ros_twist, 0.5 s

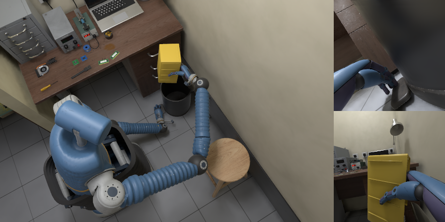R 689 287 697, -70 53 -48, 43 85 31, 0, tips 16 33 145, 23 50 144, 6 46 140, -10 43 136. L 591 376 22, 28 62 -74, -5 -75 -65, 0, tips 15 -51 141, 24 -47 142, 5 -52 143, -11 -42 137. Camera 339 -466 2155, 13 34 -93, 87 -49 -6

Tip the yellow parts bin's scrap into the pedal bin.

right_twist: {linear: {x: 0.037, y: -0.014, z: -0.024}, angular: {x: 0.17, y: 0.35, z: 0.04}}
right_gripper: {position: 0.000}
right_thumb: {thumb_x: 0.000, thumb_y: 0.000, thumb_z: 0.000}
right_index: {index_x: -0.001, index_y: -0.002, index_z: -0.001}
right_middle: {middle_x: 0.000, middle_y: 0.000, middle_z: 0.000}
right_ring: {ring_x: 0.000, ring_y: -0.002, ring_z: 0.000}
left_twist: {linear: {x: 0.000, y: 0.000, z: -0.001}, angular: {x: 0.00, y: 0.00, z: 0.00}}
left_gripper: {position: 0.000}
left_thumb: {thumb_x: 0.000, thumb_y: 0.000, thumb_z: 0.000}
left_index: {index_x: 0.000, index_y: 0.000, index_z: 0.000}
left_middle: {middle_x: 0.000, middle_y: 0.000, middle_z: 0.000}
left_ring: {ring_x: 0.000, ring_y: 0.000, ring_z: 0.000}
